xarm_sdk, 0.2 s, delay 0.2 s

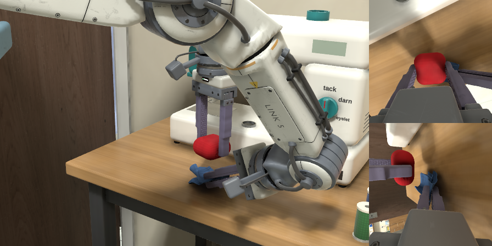R 704 100 781, -39 79 -47, 21 -43 -88, 4. L 718 157 825, 0 0 -100, 45 -90 0, 52. Camera 515 -621 1148, 18 93 -33, 98 -19 1
right.set_servo_cartesian([704.1, 99.7, 781.4, -118.2, 0.2, 26.4])
right.set_gripper_position(44)
left.set_servo_cartesian([717.8, 157.1, 824.8, 180.0, -0.3, 26.5])
left.set_gripper_position(552)

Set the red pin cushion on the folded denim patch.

right.set_servo_cartesian([704.0, 100.0, 781.6, -118.2, 0.3, 26.4])
right.set_gripper_position(13)
left.set_servo_cartesian([686.6, 195.9, 817.2, 180.0, -0.3, 26.5])
left.set_gripper_position(542)
